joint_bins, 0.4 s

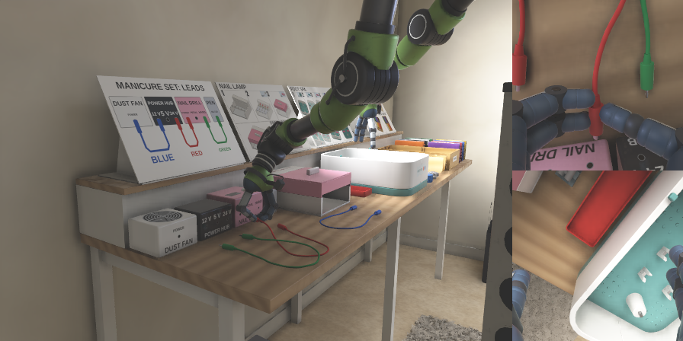R joints 7 51 21 12 -108 15, 657 -249 204, 5 0 -100, 92 -39 5, 126, tips 0 -75 146, 12 74 147, -12 74 147. L joints 1 6 65 -44 -84 -69, 453 326 31, -1 7 -100, -21 98 7, 5, tips 0 10 128, 12 -11 130, -12 -12 131. Torso joints 804. Base. Camera -458 824 355, 86 -47 -17, -48 -88 0

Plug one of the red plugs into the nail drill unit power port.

128 125 135 128 125 129 255 128 128 128 128 128 128 128 128 128 128 146 105 133 123 144 0 128 128 128 128 128 128 128 128 128 128 128 128 128
